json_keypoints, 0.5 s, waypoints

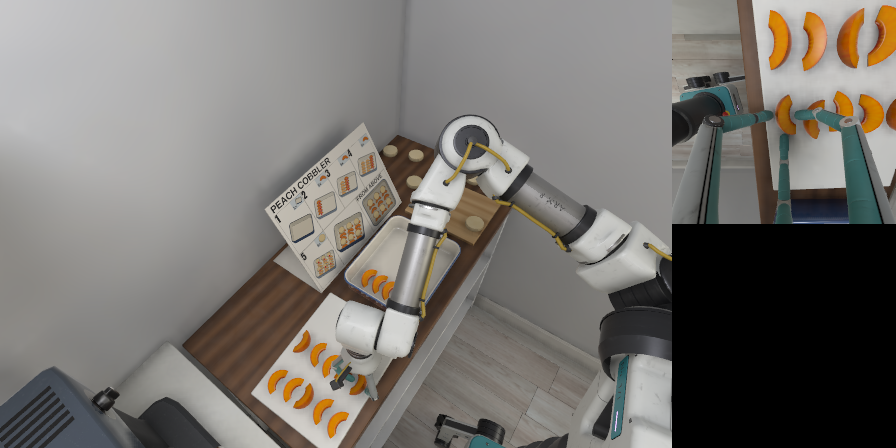R 459 42 24, 0 0 -100, 77 -64 0, 38, tips 0 -25 199, 22 12 199, -22 13 199. Base. Camera 301 316 989, 36 -53 -77, -87 -48 -7
{"arm": {"points": [458.9, 41.9, 143.7, 436.5, 60.4, 23.7, 481.0, 23.6, 23.6], "thumb": [0.0, -25.4, 199.2], "index": [21.9, 12.5, 199.3], "middle": [-21.6, 12.9, 199.2]}, "base": [0.0, 0.0, 0.000]}

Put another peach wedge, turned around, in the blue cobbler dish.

{"arm": {"points": [458.8, 41.5, 142.8, 439.9, 57.6, 22.9, 477.9, 26.2, 22.8], "thumb": [0.0, -21.4, 199.2], "index": [17.7, 10.4, 199.1], "middle": [-17.6, 10.8, 199.1]}, "base": [0.0, 0.1, 0.000]}
